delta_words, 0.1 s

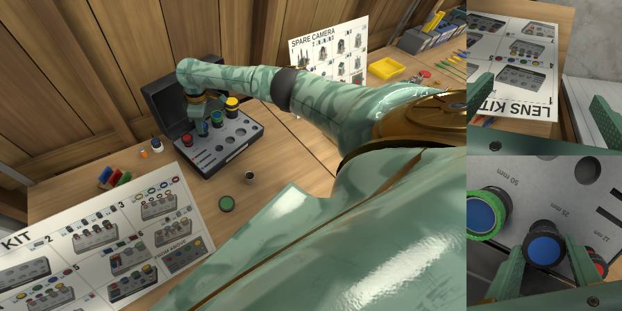R -114 553 521, 0 100 0, -2 0 -100, 46. L -414 317 -12, 0 100 -1, -91 -1 -42, 110. Base. Head -42 55. Camera 1444, 0 82 58, 100 0 0

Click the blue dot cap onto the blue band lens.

R right 1 down 7 tipaway 0 close 10 L away 1 tipaway 0 B500500500 E501500
